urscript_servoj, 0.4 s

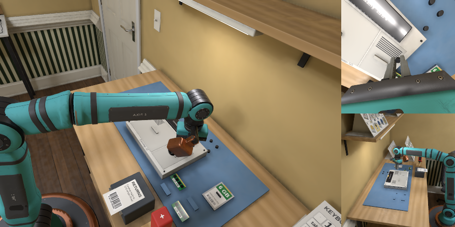R joints 34 6 89 0 84 109, 615 -368 89, 1 0 -100, 61 -80 1, 13. Base. Camera 135 -617 743, 60 44 -67, 65 -75 8
servoj([0.5879, 0.1108, 1.5613, 0.0062, 1.4587, 1.9024])
rq_move(225)
set_base([0.000, 0.000, 0.0000])

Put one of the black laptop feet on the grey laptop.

servoj([0.6870, -0.0555, 1.7566, 0.0027, 1.4347, 1.2049])
rq_move(234)
set_base([0.000, 0.000, 0.0001])
